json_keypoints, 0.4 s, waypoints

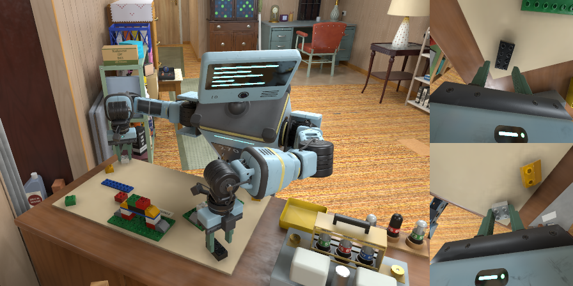R 384 -413 32, 1 -1 -100, 69 -72 1, 30. L 668 156 60, -1 -2 -100, -87 49 0, 48. Base. Camera 1234 415 682, -80 -39 -46, -44 90 0
{"right": {"points": [383.2, -411.7, 152.1, 366.6, -394.8, 31.8, 401.6, -431.2, 32.5]}, "left": {"points": [668.8, 158.4, 180.0, 638.2, 173.1, 60.0, 697.5, 139.8, 60.1]}, "base": [0.0, 0.0, 0.000]}

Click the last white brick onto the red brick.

{"right": {"points": [393.3, -341.6, 184.9, 388.5, -334.8, 64.8, 399.9, -351.3, 65.0]}, "left": {"points": [668.8, 158.7, 179.7, 638.2, 173.4, 59.7, 697.5, 140.1, 59.8]}, "base": [0.0, -0.1, 0.000]}
